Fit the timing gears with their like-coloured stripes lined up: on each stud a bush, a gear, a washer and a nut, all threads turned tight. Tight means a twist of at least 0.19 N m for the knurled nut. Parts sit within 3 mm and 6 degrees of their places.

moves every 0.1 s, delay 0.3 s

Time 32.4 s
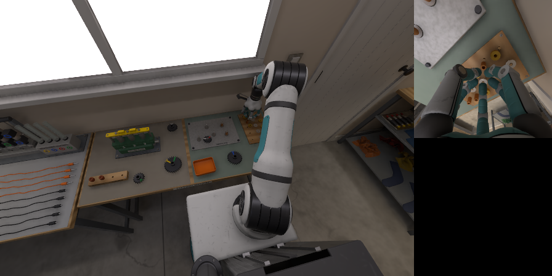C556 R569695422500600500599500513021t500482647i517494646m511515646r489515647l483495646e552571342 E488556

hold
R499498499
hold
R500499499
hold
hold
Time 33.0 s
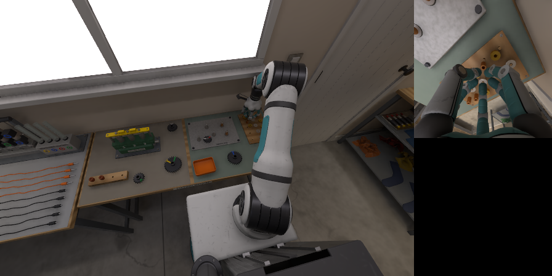C556 R569695422500600500599500513021t500482647i517494646m511515646r489515647l483495646e552571342 E488556

R500504499
R500511500
R500516500
R500518499
R500518499
R500516499
R500512499
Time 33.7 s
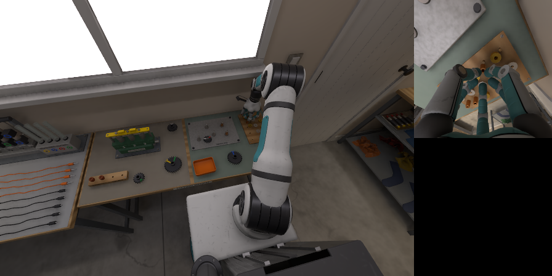C556 R569701423500600500599500513021t500482647i517494646m511515646r489515647l483495646e552575345 E488556

R500507499
R500503499
hold
hold
Rt500502500i500500501m500499500r501499500l501500500
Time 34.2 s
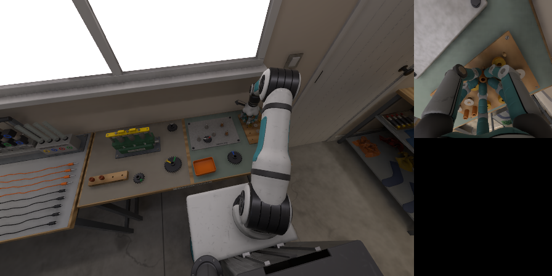C556 R569708422500600500599500513021t500482647i517494646m511515646r489515647l483495646e553579346 E488556

Rt500505500i496501500m498497500r503496500l504501500
Ri496502500
Rt500505500i495502500m497497500r503496500l504501500
Rt500505500i495502500m497497500r504495500l504501500
Rt500500499i500500499m500501500r501500499l505501500
Rt500503498i495502498m498497498r504495497l504501498
